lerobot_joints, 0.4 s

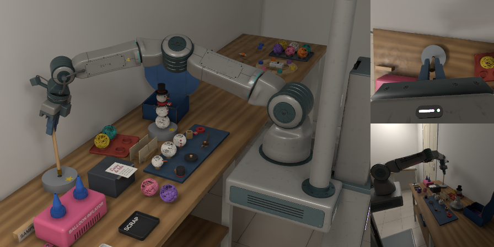R joints 2 71 63 52 112 -67 35, 770 255 209, 31 7 -95, 19 -98 -1, 11. Torso joints 589. Base. Camera -260 1284 952, 41 -79 -46, -89 -46 -1
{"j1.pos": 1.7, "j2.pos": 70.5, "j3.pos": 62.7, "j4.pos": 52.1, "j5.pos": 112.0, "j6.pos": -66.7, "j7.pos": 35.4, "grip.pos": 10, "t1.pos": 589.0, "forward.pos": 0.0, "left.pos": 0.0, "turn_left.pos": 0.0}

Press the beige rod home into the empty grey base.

{"j1.pos": 1.8, "j2.pos": 71.5, "j3.pos": 62.0, "j4.pos": 52.8, "j5.pos": 111.2, "j6.pos": -65.1, "j7.pos": 36.2, "grip.pos": 0, "t1.pos": 589.1, "forward.pos": 0.1, "left.pos": 0.0, "turn_left.pos": 0.0}
